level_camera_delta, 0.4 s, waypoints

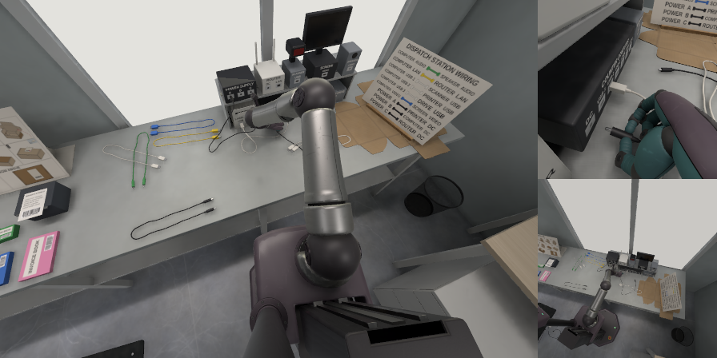R 21 730 724, -13 88 45, 96 0 29, 1, tips 18 35 106, 19 56 108, 6 45 62, -11 43 56, -22 42 51. Base. Head -6 61. Camera 752, 0 87 49, 100 0 0

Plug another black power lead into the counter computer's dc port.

R494501517500497500499t501506497i501495497m500500501r501500501l501500501 B500500500
